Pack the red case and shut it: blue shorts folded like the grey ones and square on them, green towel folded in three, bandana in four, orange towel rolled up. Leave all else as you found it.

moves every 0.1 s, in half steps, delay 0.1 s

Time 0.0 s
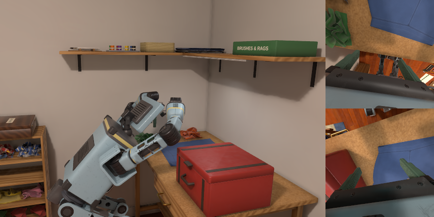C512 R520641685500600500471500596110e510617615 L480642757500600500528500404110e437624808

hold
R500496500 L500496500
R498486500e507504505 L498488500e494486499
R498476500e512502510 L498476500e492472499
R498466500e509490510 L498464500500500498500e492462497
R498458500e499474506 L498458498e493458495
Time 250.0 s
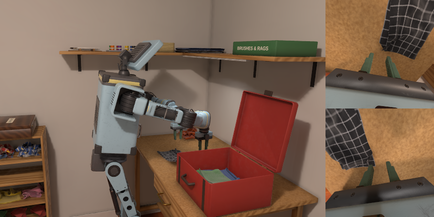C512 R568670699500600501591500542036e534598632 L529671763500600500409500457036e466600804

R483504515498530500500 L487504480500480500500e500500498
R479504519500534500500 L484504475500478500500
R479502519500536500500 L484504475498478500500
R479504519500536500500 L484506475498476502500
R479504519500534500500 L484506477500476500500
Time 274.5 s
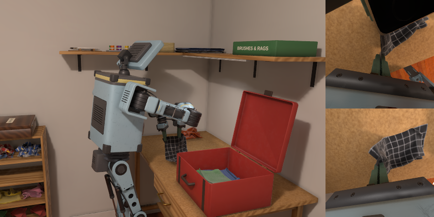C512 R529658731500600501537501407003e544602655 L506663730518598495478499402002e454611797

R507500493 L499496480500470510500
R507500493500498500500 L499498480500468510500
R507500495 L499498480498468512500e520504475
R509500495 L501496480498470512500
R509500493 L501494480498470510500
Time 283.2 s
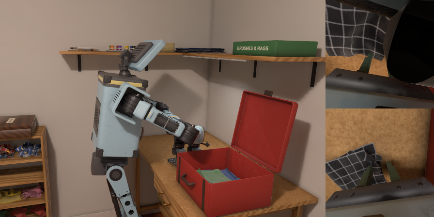C512 R553689679501600496529496404040e535612609 L527688672501600496530496405040e495609740

R517486481 L508486477
R507484483496500499500 L505484481
R505484483 L505484481
R504480489502500500500 L504480489502500500500
R501470496508500503500 L500470500508500501500
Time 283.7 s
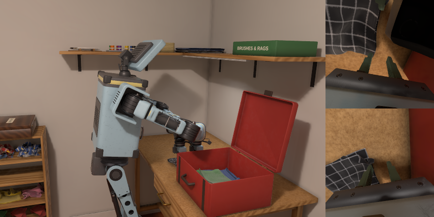C512 R556684674503600491529490405040e536609607 L529683667503600490530490405040e495608739

R497462504511500504500 L497462504512500502500
R499460504513500504500 L499460504513500504500
R499468504511500504500 L499468504511500504500
R500484502 L500484502
hold
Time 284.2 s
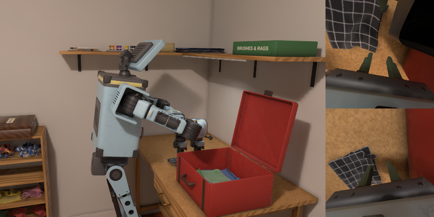C512 R555675675500600500529500404040e537606601 L529675668500600500530500405040e498603737

hold
hold
R493502527500498500503 L492504525500498500503
R484506556498496500506 L485506550498496500506e493496554
R480508568498494500500 L481508562498496500500
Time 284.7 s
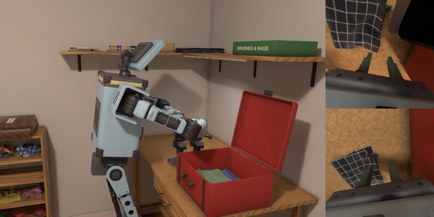C512 R554676681500600500531500405046e537607607 L527675673501600499531499405046e497602742

R480506568498496498503 L482508560498496500503
R481506562498496498500 L482508556498496500500
R481506562498496500503 L482506556498496500503
R483506564500496500500 L484508558500496500500
R481506566500496500503 L484508560500496500503
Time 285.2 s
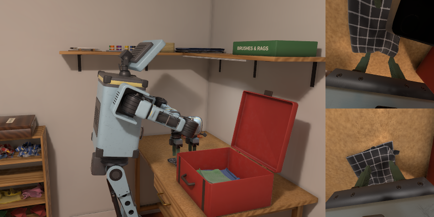C512 R548678699500600498535498406052e534608625 L522677690501600498535498406052e492603759

R481506564498496500500 L482508558498496502500e477494553
R481506562498496498503 L480508556498496502503e475492553
R481506562500496498500 L482506556498496500500e471494550
R482504558500496500500 L485506554500496500500
R490502537 L490504535
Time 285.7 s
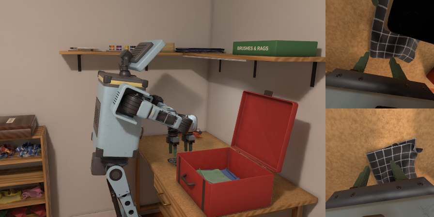C512 R543680716501600497538497408058e527608644 L517679705501600497538496408058e484601773

R496502511
L500500498500500500500
hold
L500502502498500498494
R500500502 L499508506487498494500
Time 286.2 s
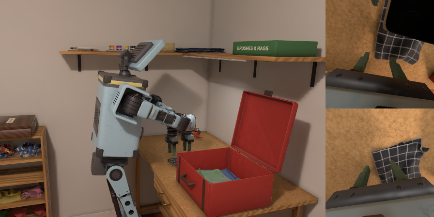C512 R543680717501600497538497408058e526608646 L517680707502600496538496408054e483602774

L496512510473498489492
L494514511467500488500
L494512513468500486494
L496512513468500486500
L496512511468500486496
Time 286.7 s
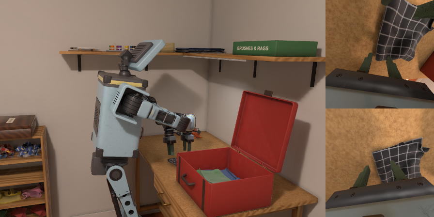C512 R543680717501600497538497408058e526608646 L515683710513594469537466413040e468606787

L499514504468498486500e450512530
L501518496468498486496
L501520494467500488500
L503518492469500489500
L509510485483500491500
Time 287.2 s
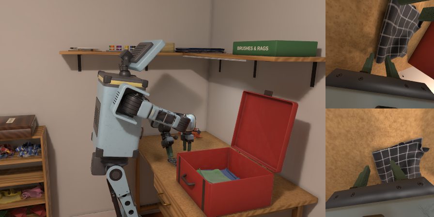C512 R543680717501600497538497408058e526608646 L515688709524578442531438428032e457611792

L510506477
L511502473
L508502477500500500497
L504500489
L501500496
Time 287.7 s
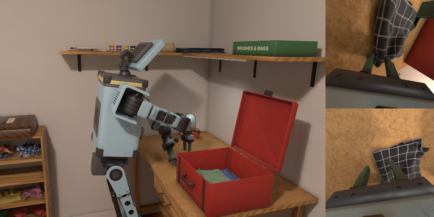C512 R543680717501600497538497408058e526608646 L518689704525577441530436430029e459614789

hold
hold
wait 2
L500502498507500505500
L500504498517500509500
L502504498521500508500
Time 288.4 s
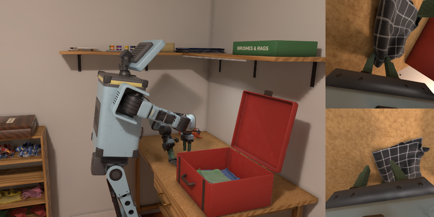C512 R543680717501600497538497408058e526608646 L518689704522581445532441426029e461613788

L502504498521500508500
L500504500523500508500e534490481
L500504500523500510497
L500504500521500510500
L500506502519500507490
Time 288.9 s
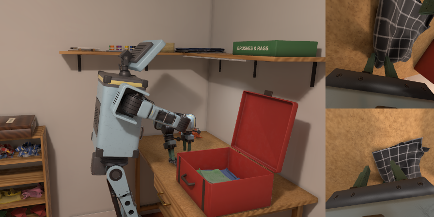C512 R543680717501600497538497408058e526608646 L518690703515592463536460416026e470612783

L497504504517500507490
L497504506515500507493
L497506508
L497506508502500500494
L497504508500500500494
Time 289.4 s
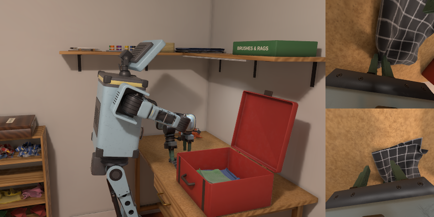C512 R543680717501600497538497408058e526608646 L517691705512595473538470412010e473611780

L497504508500500500495
L497502504500500500495
L500502502500500500495
hold
hold
hold
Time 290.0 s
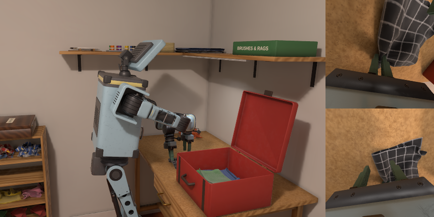C512 R543680717501600497538497408058e526608646 L517692706512595472538470412009e472611781

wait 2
R500516498
R501532496498500500497
R499538494
R499536494498500498500
R501540496
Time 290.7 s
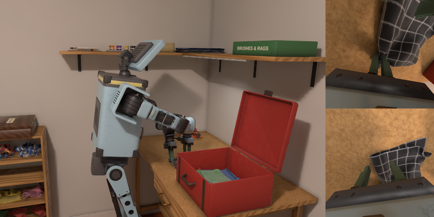C512 R543687716502600496538495408055e524611647 L517692706512595472538470412009e472611781

R500542498
R500528500
R500508500500498500496
R500500498
R503500496500500500494
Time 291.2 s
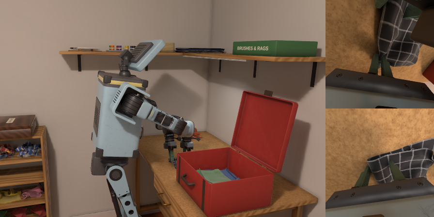C512 R543693716502600496539495408051e521613648 L517691706512595473538470412009e472611781

R503502494
R503500494498502500494
hold
R500500498498500500495
R503500496
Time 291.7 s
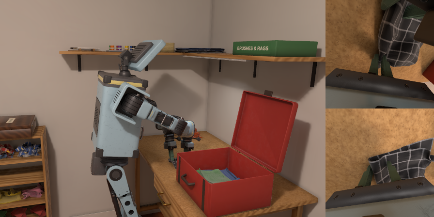C512 R543693715502600494538494408036e522613648 L517692706512595472538470412009e472611781

R503500494498500500496
hold
R503500496498500498495
R503500494
R501500494498500500495
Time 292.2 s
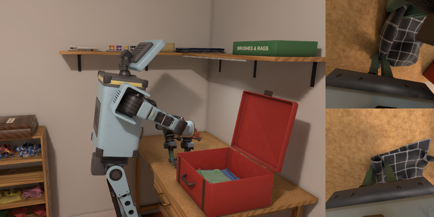C512 R544693714503600493538492408027e522613647 L517692706512595472538470412009e472611781

R501500496496500499500
R503502496496500499495
R503500496496498497500
R503500496496500497495
R503500496496500499500
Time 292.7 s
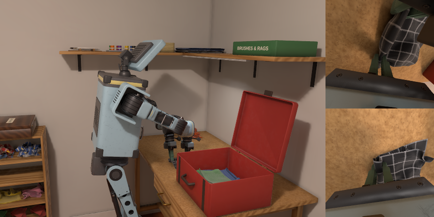C512 R544693713504599490538489408013e522613648 L517692706512595472538470412009e472611781

R503500494494500499496
hold
R501502496
R501502496500500500495
hold
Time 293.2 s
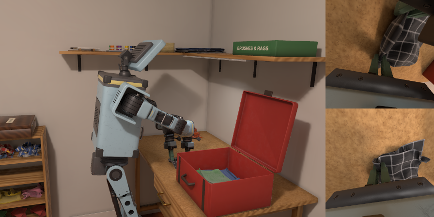C512 R545693711505599487538486409003e522612649 L517691706512595473538470412009e472611781

R500502502
hold
hold
R500502502500500500490
hold
hold
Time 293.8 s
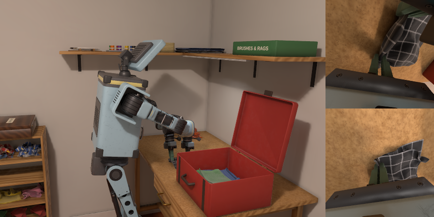C512 R545693711505599487538486409003e521612649 L517692706512595473538470412009e472611781

hold
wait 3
R500484502500502500500 L500484498502504500500
R500464502500506500500 L501468496504508503500
R500454500502508500500 L503460496506510503500
R498456498500508500500 L503462494504508501500
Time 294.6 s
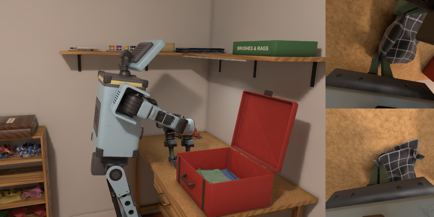C512 R545687712505599487535486407003e524610647 L517686706509596475534473410009e474608781

R503452492 L504458487502504500500e519474497
R506450487498500500500 L509452481
R509448483498498500500 L510450477502500502500
R509450483496498499500 L510452475
R507448483 L510452477502498500500
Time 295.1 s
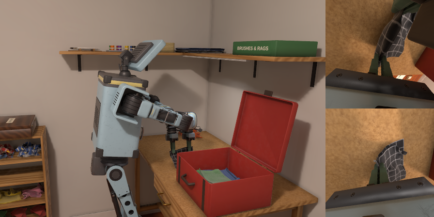C512 R546673708506599485534484407003e530604642 L520673700508597476533475409009e479601779

R507448483496500499500 L510452477
R512446480496500499500 L512448476
R512444478496500499500 L513448474e525470482
R512442476 L513444472
R512442476496500499500 L513444472
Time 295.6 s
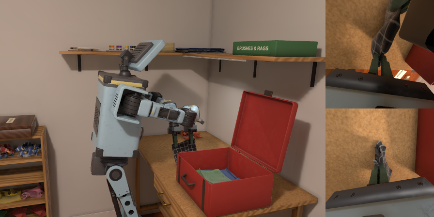C512 R549657702507598483534481408003e536596636 L523658694509597477534475409009e486594775

R513442474 L513444474
R512444478496500499500 L512448476
R506466487 L509470485
L503490494
R500500500
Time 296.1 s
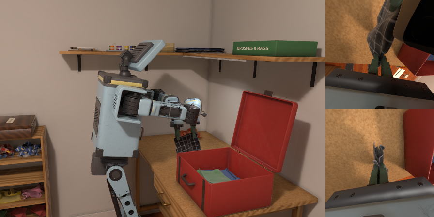C512 R551646698507598480534479408003e538591632 L525648688509597477534475409009e489590771

L500500500500500500500
hold
hold
hold
hold
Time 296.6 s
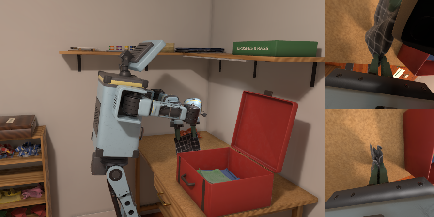C512 R551646698507598480534479408003e538590632 L525648688509597477534475409009e489589771

hold
hold
hold
hold
hold
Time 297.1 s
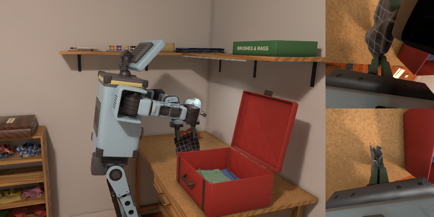C512 R551646698507598480534479408003e538591632 L525648688509597477534475409009e489590771

hold
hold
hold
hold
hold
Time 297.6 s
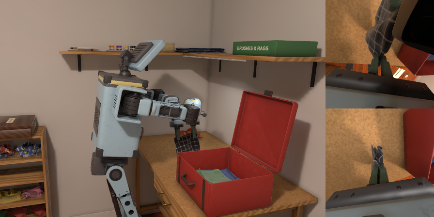C512 R551646698507598480534479408003e538591632 L525648689509597477534475409009e489590771

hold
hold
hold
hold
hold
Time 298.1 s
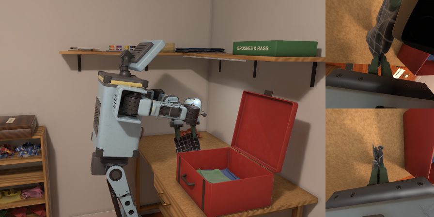C512 R551646698507598480534479408003e538591632 L525648689509597477534475409009e489590771

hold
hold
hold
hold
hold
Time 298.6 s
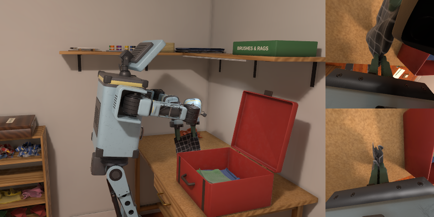C512 R551646698507598480534479408003e538591632 L525648689509597477534475409009e489590771

R506474487e508470487 L506474487
R513446474498500500500e514446476 L512448476
R516434468e515436474 L513436470
R511440469498502502500e512444476 L511440469
R513438472498502500500e508440477 L513438472498502500500
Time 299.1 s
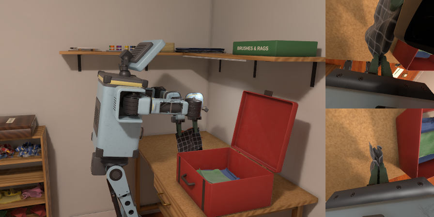C512 R554634691508598479533478408003e541578626 L528635682509597477534475409009e493583766

R515438472e504438476 L515438472
R513438472496500499500e502436478 L513438470
R514440468e500442478 L513440470
R513438470e498440477 L513440472
R513434470498502500500e494438477 L515436470498502500500
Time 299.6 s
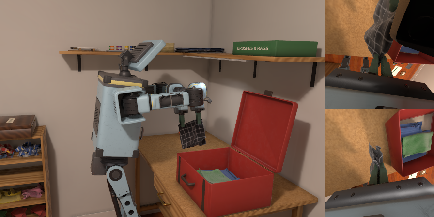C512 R558616683508597477533476409003e542561620 L532618675509597476533475409009e498573758

R511440469e491440480 L513440470
R513442474498500500500e489448482 L513444474
R509464483498500500500 L507464483
R503490494
hold
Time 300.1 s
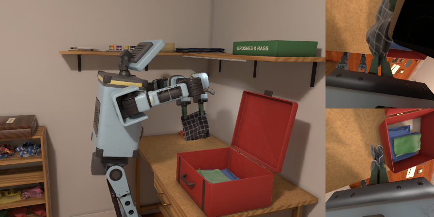C512 R561605678508597476532474409003e540551616 L534607669508597475532474409009e499567752

hold
R500498500
hold
L500500500
hold
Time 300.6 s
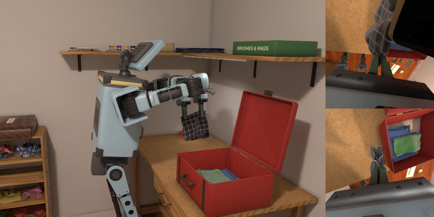C512 R561605678508597476532474409003e540551616 L534607669508597475532474409009e499567752

hold
hold
hold
hold
hold
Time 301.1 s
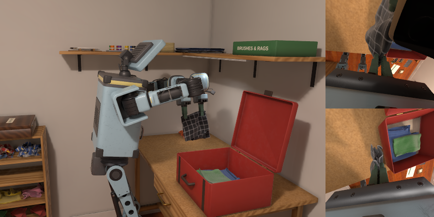C512 R561605678508597476532474409003e540551616 L534607669508597475532474409009e499567752

hold
hold
B500497500
B500494500
B500490500
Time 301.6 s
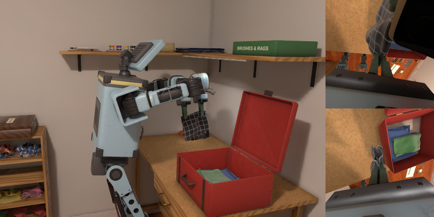C512 R561605677508597475532474409003e540551615 L535607668508596475532474409009e500567751

B500485500
B500481500
B500478500
B500476500
B500473501
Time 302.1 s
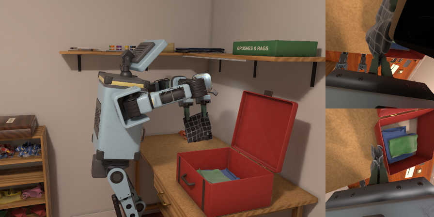C512 R565605667508597476532474409003e544551605 L538607658508597475532474409009e503567741

B499470501
B499467500
B500465500
B500464500
B500464500
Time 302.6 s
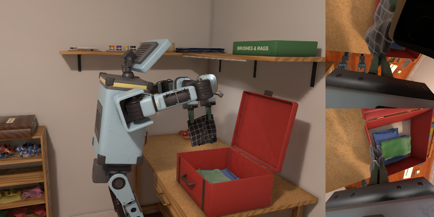C512 R570605649508597476532474409003e549551587 L544607640508597475532474409009e509567723

B500463501
B500462501
B499462500
B499463500
B500465500
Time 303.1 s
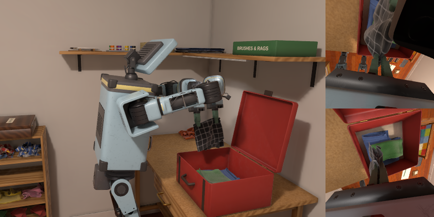C512 R577605629508597476532474409003e556551568 L550607621508597475532474409009e515567704

B500466500
B500468500
B500470501
B500473501
B500476500
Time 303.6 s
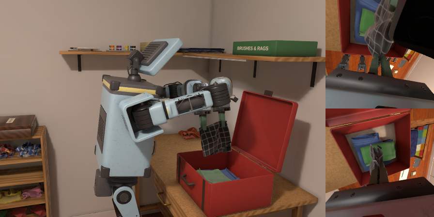C512 R582605613508597476532474409003e562551552 L556607605508597475532474409009e520567688

B500479500
B500483500
B499486500
B499490500
B500494500
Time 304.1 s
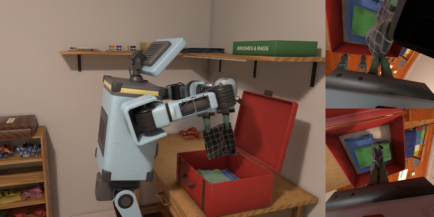C512 R585605605508597476532474409003e564551543 L558607596508597475532474409009e523567679

hold
hold
hold
hold
hold
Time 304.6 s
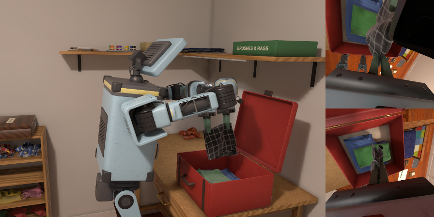C512 R585605605508597476532474409003e564551543 L559607596509597475532474409009e523567679

hold
hold
hold
hold
hold
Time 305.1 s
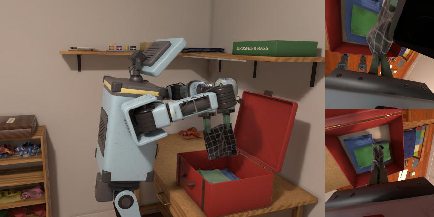C512 R585605605508597476532474409003e564551542 L559607596509597475532474409009e523567679

hold
hold
hold
hold
R508518479 L508518479498500500500
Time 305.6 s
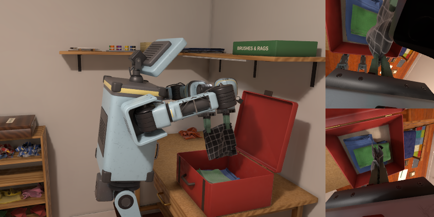C512 R585605605508597476532474409003e564551542 L559607596509597475532474409009e523567679

R515536460 L515536458496500499500
R519544450 L517544448496500497500
R519542450 L519542450496500497500
R516542454 L516542452496500497500
R515542458 L516542456494500497500
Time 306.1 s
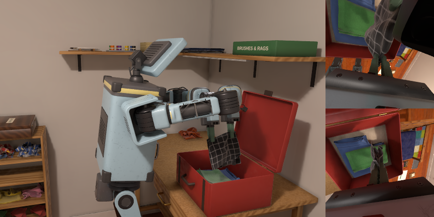C512 R589616592508597476533474409003e566556531 L563618583510596472532471410009e526574668

R511544469500502498500 L511542469
R507544481 L505544483496500499500
R504546489 L504544489
R504544489 L504544489496500499500e499520494
R504544489 L504542487496500497500
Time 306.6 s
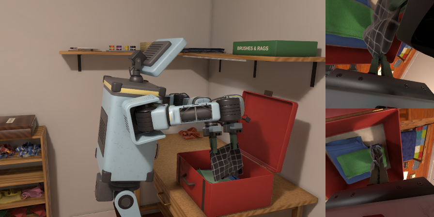C512 R591629587509597476532474409003e567563526 L565630577511594469532467411009e527581664

R504544490498500500500 L502542490496500497500
R499542508496500499500 L497540508496500499500
R493536527494500497500 L491534527496500499500
R490534537494500497500 L490532537496500497500
R488534536494500499500 L488534536496500499500
